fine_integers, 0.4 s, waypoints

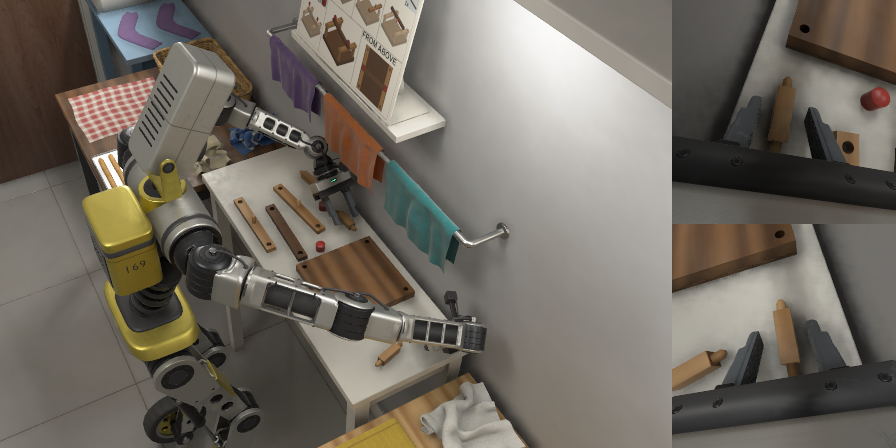R 519 -375 22, 3 71 -70, 100 -5 0, 50. L 539 62 22, 6 -70 -71, -100 -9 0, 50. Base. Camera -246 -1232 1485, 36 61 -70, 87 -49 1
51868,-37457,2200,-18040,-17204,-7472,5040,53901,6212,2212,18533,-16869,7625,4977,0,0,0

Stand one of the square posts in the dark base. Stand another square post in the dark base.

51877,-37421,2036,-18047,-17209,-7469,5040,53969,6200,2020,18538,-16876,7649,4977,-1,0,-1
